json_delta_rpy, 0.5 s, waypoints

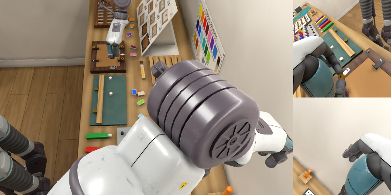R 517 -570 541, 0 0 -100, 100 0 0, 119, tips 21 -14 152, 30 130 154, 6 130 155. L 527 278 67, -1 -2 -100, 46 89 -3, 2, tips 24 -41 133, 27 -73 135, 8 -54 84. Base. Camera 285 -734 988, 25 60 -76, 94 -34 4

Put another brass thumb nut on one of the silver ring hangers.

{"right": {"position": {"x": 0.2, "y": 0.0, "z": 0.2}, "rotation": {"roll": -0.1, "pitch": 0.1, "yaw": 0.0}}, "left": {"position": {"x": 23.2, "y": 99.3, "z": -5.2}, "rotation": {"roll": 0.3, "pitch": -0.1, "yaw": 8.2}, "grip": 0.00, "thumb": {"thumb_x": 0.3, "thumb_y": -2.1, "thumb_z": -1.4}, "index": {"index_x": 0.0, "index_y": 2.1, "index_z": -0.8}, "middle": {"middle_x": 0.0, "middle_y": -0.5, "middle_z": -0.4}}, "base": {"forward": -0.1, "left": 0.2, "turn_left": 0.0}}
